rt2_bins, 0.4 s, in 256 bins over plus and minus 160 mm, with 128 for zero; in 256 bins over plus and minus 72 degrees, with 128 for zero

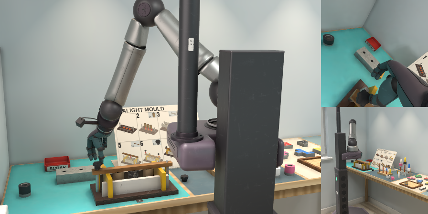R 325 414 131, 0 0 -100, 91 42 0, 43, tips 7 15 124, 24 73 126, 6 73 126, -10 40 66, -21 39 59. Base. Camera -937 355 565, 97 -14 -19, -14 -99 1

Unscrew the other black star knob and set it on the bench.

0 105 137 128 128 128 128 167 133 131 128 128 128 128 128 128 128 128 128 128 128 128 128 128 128 128
